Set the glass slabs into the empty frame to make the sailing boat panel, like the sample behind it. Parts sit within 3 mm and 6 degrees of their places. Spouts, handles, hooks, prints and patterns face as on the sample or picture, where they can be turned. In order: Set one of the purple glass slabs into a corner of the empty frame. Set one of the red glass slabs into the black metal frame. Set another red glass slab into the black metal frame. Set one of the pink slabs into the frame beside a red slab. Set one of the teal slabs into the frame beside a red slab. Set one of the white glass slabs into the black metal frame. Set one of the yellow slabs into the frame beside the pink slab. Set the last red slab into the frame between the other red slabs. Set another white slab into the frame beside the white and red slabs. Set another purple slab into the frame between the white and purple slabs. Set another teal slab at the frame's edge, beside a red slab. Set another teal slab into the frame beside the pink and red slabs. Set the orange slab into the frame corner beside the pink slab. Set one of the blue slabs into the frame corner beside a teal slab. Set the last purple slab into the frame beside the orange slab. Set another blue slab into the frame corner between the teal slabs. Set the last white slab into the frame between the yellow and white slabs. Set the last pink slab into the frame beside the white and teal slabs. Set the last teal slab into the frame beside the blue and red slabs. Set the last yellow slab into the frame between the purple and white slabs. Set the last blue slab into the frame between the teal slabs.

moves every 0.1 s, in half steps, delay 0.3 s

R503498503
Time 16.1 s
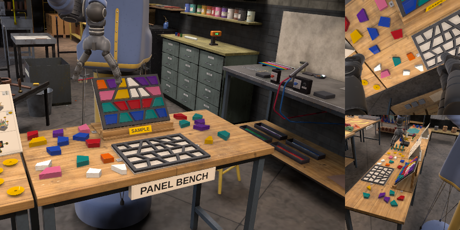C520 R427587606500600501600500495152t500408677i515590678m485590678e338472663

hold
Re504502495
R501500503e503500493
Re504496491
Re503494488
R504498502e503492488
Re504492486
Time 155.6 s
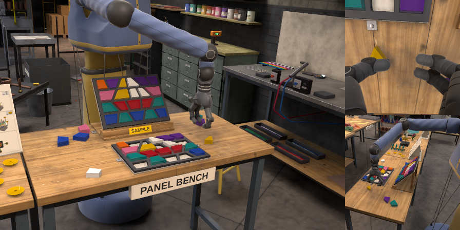C520 R545651660499600501452499588046t500465659i515534660m485534661e448523643

R509518619e543528531
R509518593
R505518561
R501512533
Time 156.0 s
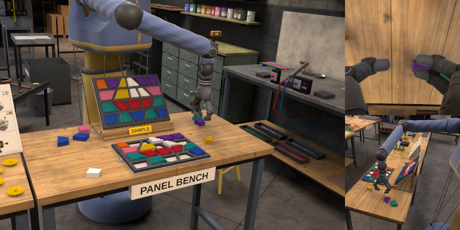C520 R547653688499600501453498588046t500465659i515534660m485534661e458527649

R499506513
R500500504
hold
hold
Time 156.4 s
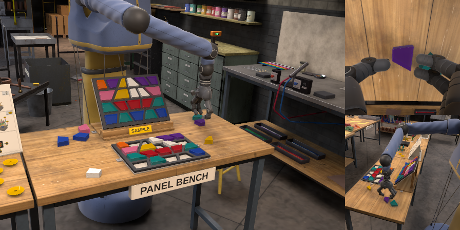C520 R548657699499600502453498588046t500465659i515534660m485534661e461530652

R500506500
R501514498
R501520498
R501520498
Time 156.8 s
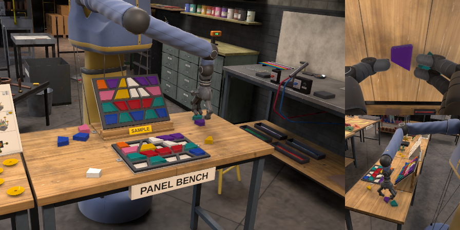C520 R549657699499600502453498588046t500465659i515534660m485534661e461531652

R500516500
R499510502
hold
hold
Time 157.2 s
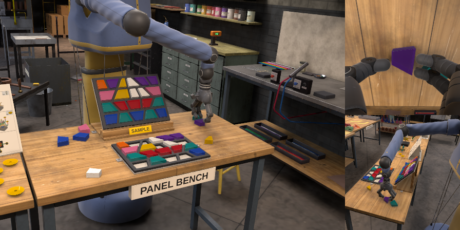C520 R549662698499600502453498588046t500465659i515534660m485534661e462534653

hold
Rt500506499i500492500m500493499
Rt500499500i500499500m500501500
Rt500504498i500495499m500496498
Rt500500501i500501500m500495500
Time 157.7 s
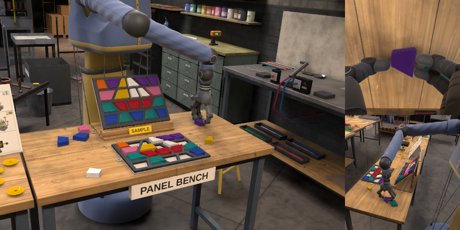C520 R549662698499600502453498588046t500466659i515534660m485534661e462534653

Rt500501500m500495500
Ri500500501m500500501
Rt500504498i500497499m500499499
Rt500508497i500494498m500496498
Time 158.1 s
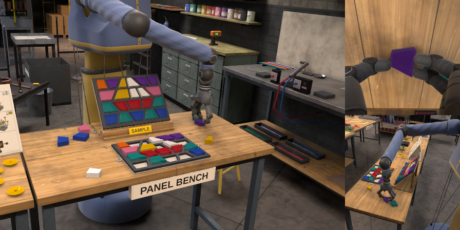C520 R549662698499600502453498588039t500468659i515530660m485530660e462534653

Rt500510496i500492497m500493497
R500498504
Rm500492497
hold
hold
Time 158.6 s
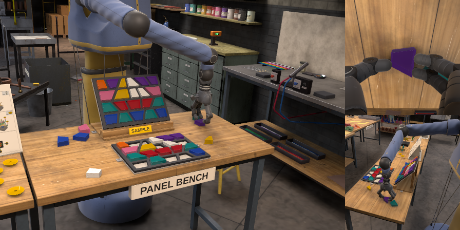C520 R549662698499600502453498588039t500468659i515530660m485530660e462534653

hold
R499494502
R499486502
R498472499
R496460494
R484452476
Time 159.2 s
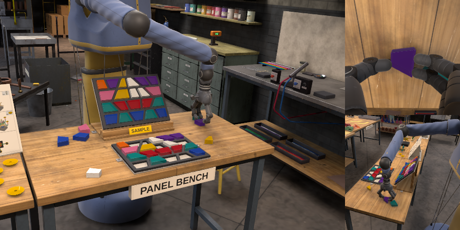C520 R549662698499600502453498588039t500468659i515530660m485530660e461533653

R471452451
R455460425e440468458
R441476408e426476454
R430486397e414480451
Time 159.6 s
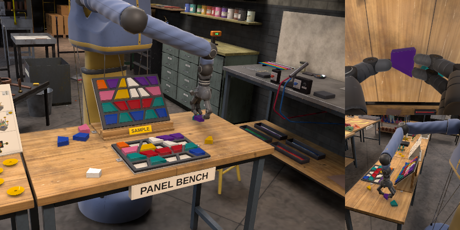C520 R544652691499600501453498588039t500468659i515530660m485530660e456528648

R424494395500498500500e409486454
R421498398e409488458
R418496399e409486462
R416496405e412492468
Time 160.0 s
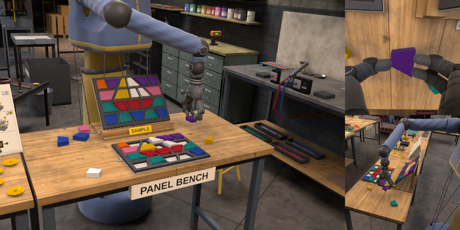C520 R531650671499600502452498588039t500468659i515530660m485530660e438523638

R414494406e408488471
R408498410499500502500
R407496412
R404496413
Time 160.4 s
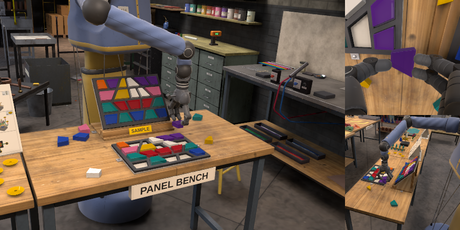C520 R510650647499600502452498588039t500468659i515530660m485530660e417519630

R401496416e404488486
R400498422497498501500e409488490
R398500423e407492494
R405506432e419500497
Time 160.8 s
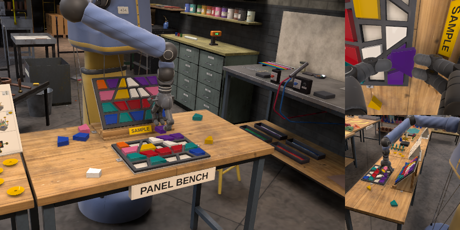C520 R492650631499600502452498588039t500468659i515530660m485530660e396517626

R417510444e428502501
R440514462e456504501
R467508480e478508502
R487506495e496508500
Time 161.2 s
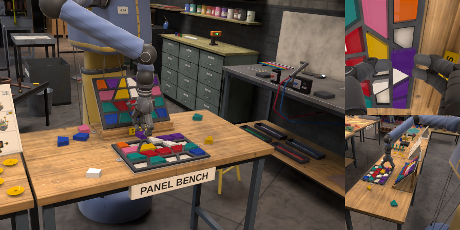C520 R472652616499600501451498587039t500468659i515530660m485530660e377516626

hold
hold
hold
hold
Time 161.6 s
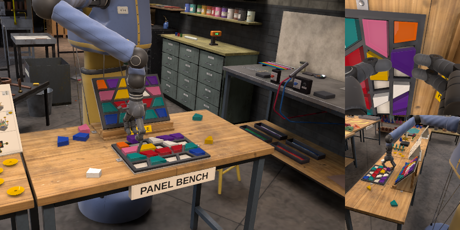C520 R467654613499600501451498587039t500468659i515530660m485530660e374516626

R498500504
R498502504500498500500
R500504504
R502506505
R501508507
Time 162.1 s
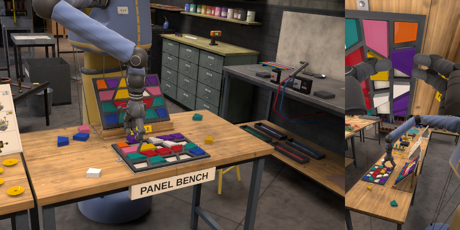C520 R467654613499600501451498587039t500468659i515530660m485530660e374516626

R500508506
R500508504
R500508504
R500508504
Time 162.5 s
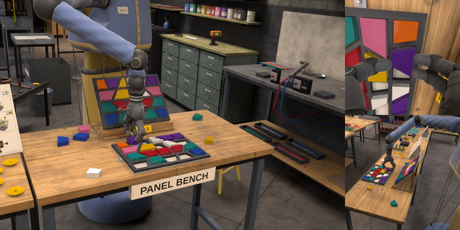C520 R467657614499600501450498587039t500468659i515530660m485530660e375518626

R500508504
R501506503
R501504503
hold
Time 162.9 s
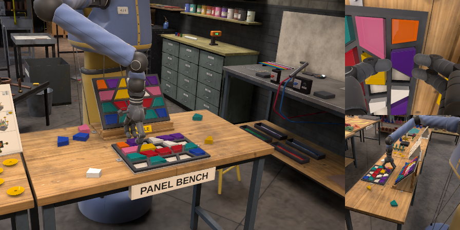C520 R467660614499600501450498587039t500468659i515530660m485530660e375519626

hold
hold
R498498504t500505498i500496499m500496499
Rt500501500i500499500m500499500
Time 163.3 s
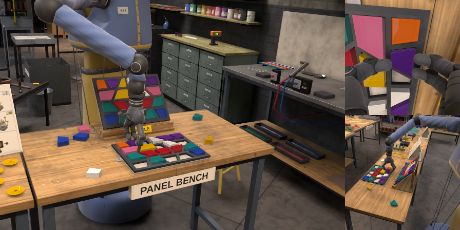C520 R467661614499600501450498587039t500468659i515530660m485530660e376520626

Rt500498500i500502500m500502500
R501496503t500497500i500503500m500503500
R501488503t500496500i500504500m500504500
R499478502
R487468501i500501500
R468460498
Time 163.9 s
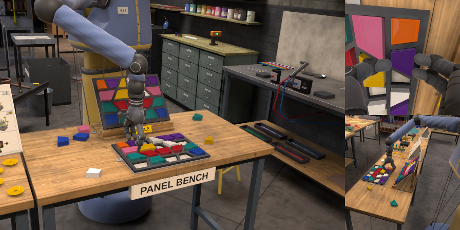C520 R467660614499600501450498587044t500466659i515532660m485532660e375520626

R436462493
R405468489e412478509
R380482487502502501500t500501500e389484517
R368490491502506501500e382492525
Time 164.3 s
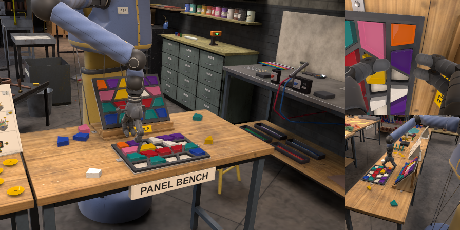C520 R463654613499600501450499587047t500464659i515533660m485534661e366516627

R360496503502520501500e372500531
R365494518500536500500e375498539
R371506544499550502500e378512545
R386506561500560500500e389508547
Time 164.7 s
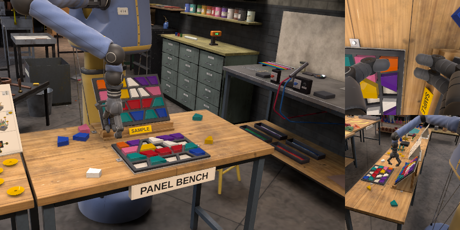C520 R436651611499600502454498589046t500465659i515533660m485534661e341512632

R407520574500560500500e413514542
R434518566500552500500
R462520549502536501500
R482514527502520501500
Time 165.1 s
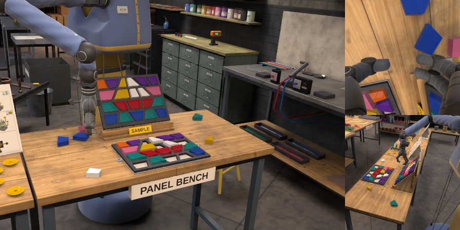C520 R410653621500600502491498600046t500465659i515533660m485534661e316514642

R495506511
hold
hold
hold
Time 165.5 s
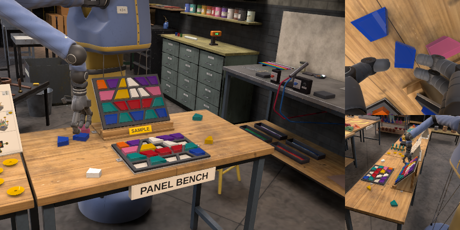C520 R403657629501600502514498599046t500465659i515533660m485534661e311516645

R502504505
R503512508
R503518508
R504520506
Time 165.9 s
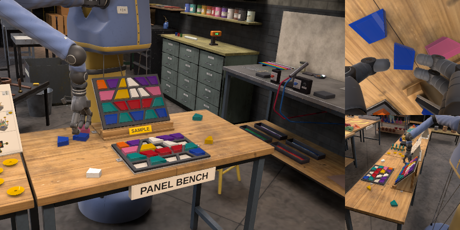C520 R403657630500600502514498599046t500465659i515533660m485534661e311516645

R502516505
R500508504
R500502504
hold
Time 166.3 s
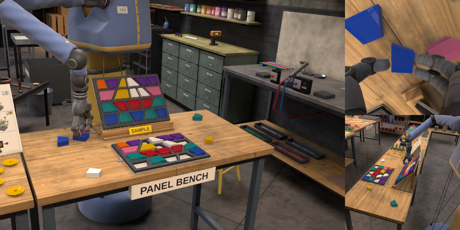C520 R403662630500600502514498599046t500465659i515533660m485534661e313517644

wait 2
Rt500507500i500495500m500494500
Rt500510500
Rt500506500i500495500
Rt500500499i500499499m500499499
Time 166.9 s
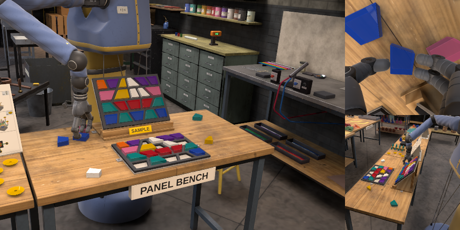C520 R403663631500600502514498599046t500465659i515533660m485534661e314518644

Rt500503497i500497498m500496498
Ri500497498
Rt500505498i500496499m500496499
hold
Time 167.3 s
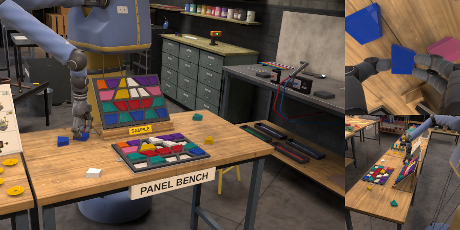C520 R403663631500600502514498599039t500469659i515530660m485530660e314518644

Rt500506498m500495499
Rt500507497i500495498
R499494502
R499486502t500508497i500494498m500494498
R503476499
R504468495t500509496m500493497
R512468481
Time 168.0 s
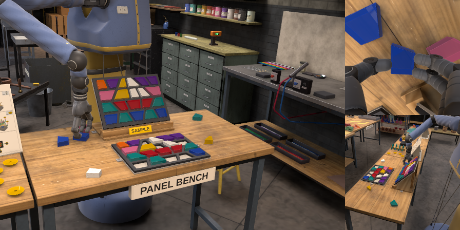C520 R403662630500600502514498599039t500469659i515530660m485530660e313517644

R523474460t500510495i500492497m500492497
R539480438e542490476
R552484422
R563478416499514502500
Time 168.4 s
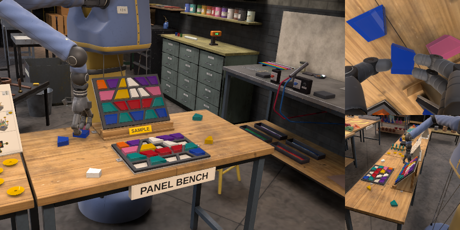C520 R406656625501600502514498599039t500469659i515530660m485530660e314516643

R570468421497534501500
R576468426498558499500
R580478433498580499500e581506471
R584488438498594499500e590512470
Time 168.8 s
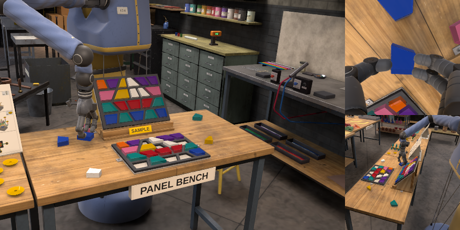C520 R417653610500600503521497598039t500469659i515530660m485530660e328515636

R588494439497600501500e590518477
R591496442498604499500e591528479
R594496446496604498500e594528483
R593496448496602500500e597532486
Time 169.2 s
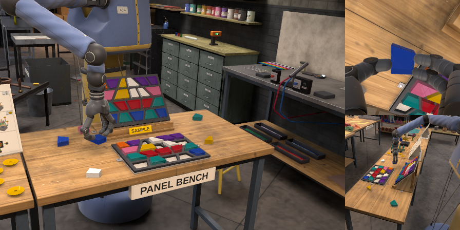C520 R434650594501600502573498568039t500469659i515530660m485530660e346517631

R594494450498602499500e602532488
R593498452498602499500e606536494
R594500450496602498500e611538498
R584506455496598500500e609540504
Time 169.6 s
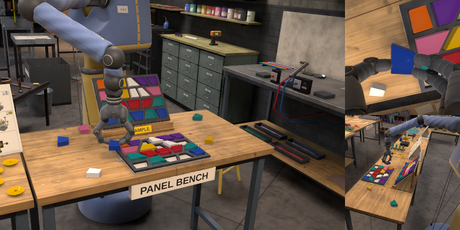C520 R457650580502600501599498488039t500469659i515530660m485530660e367523627

R571512460497592501500e602542510
R548512472498570499500e576534510
R528510485496542498500
R509504495496520498500
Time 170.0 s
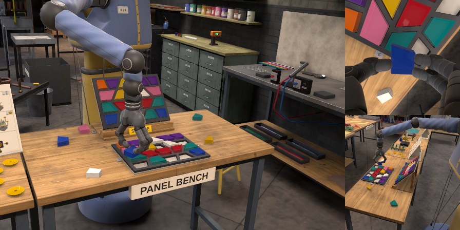C520 R473651570501600499572499430039t500469659i515530660m485530660e389530627

R502498501498508499500
hold
hold
hold
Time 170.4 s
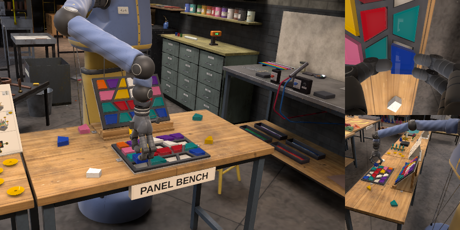C520 R479654567501600499549498413039t500469659i515530660m485530660e394533628

R500502504
R500508504
R500514504
R500516504
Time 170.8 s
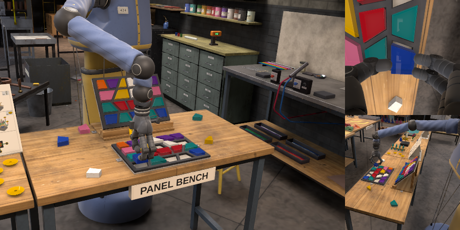C520 R479654567501600498549498413039t500469659i515530660m485530660e394533628

R500516504
R498512504
R500508504
R500506504
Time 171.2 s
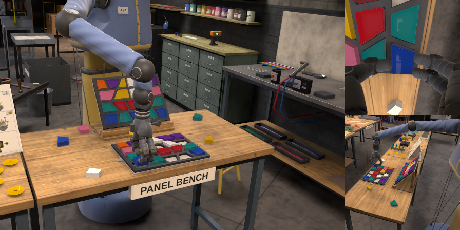C520 R479659567501600499549498413039t500469659i515530660m485530660e395535629

R501500503
hold
hold
R501498503t500508497i500494498m500494498
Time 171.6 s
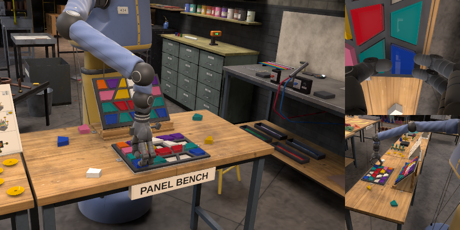C520 R479660567501600499549498413039t500469659i515530660m485530660e396536629

R501500503t500503499i500498499m500498499
Rt500499500i500501500m500501500
R500498504t500497500i500502500m500502500
R500490504t500496500i500504500m500504500
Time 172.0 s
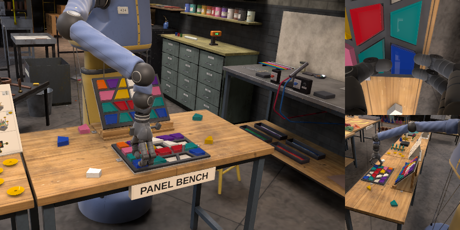C520 R479661567501600499549499413039t500469659i515530660m485530661e396537629

R499478502498498499500i500503500
R488466497500490500500m500502500
R475458492500482500500
R450462479500468500500
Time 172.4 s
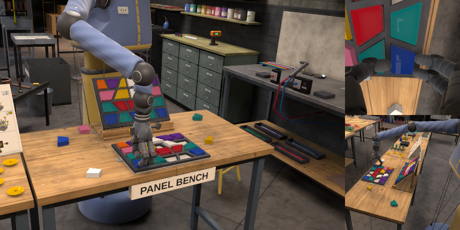C520 R479658567501600498550498414046t500465659i515533660m485534661e395536629

R429468468500452500500e466470493
R407478457500444500500
R400490454500442500500
R396502453499440502500
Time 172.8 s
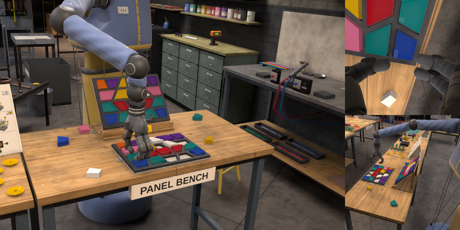C520 R469652562502600498569498427046t500465659i515534660m485534661e387529627

R400508454499442502500
R411514459499444502500
R429516468500452500500e501502498
R458514482500468500500
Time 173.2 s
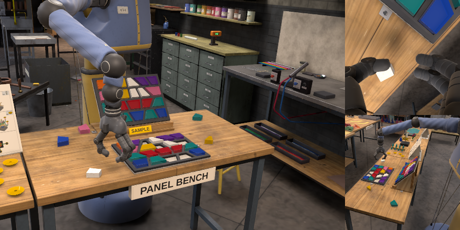C520 R448652552502600499593498463046t500465659i515534660m485534661e376526627

R478510491499482502500
R491504501499492502500
hold
hold
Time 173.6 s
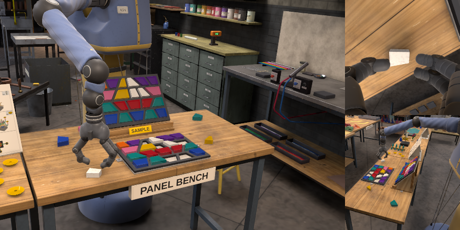C520 R437657546502600500599498489046t500465659i515534660m485534661e374525627

hold
R498504504
R498512506
R497518507
R498520506
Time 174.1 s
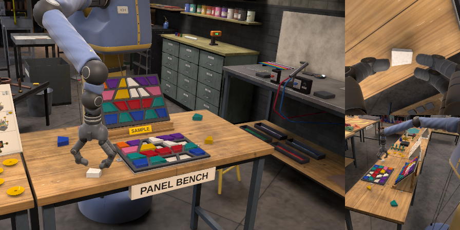C520 R436657546502600500599498489046t500465659i515534660m485534661e374526627

R498516506
R500508504
hold
hold
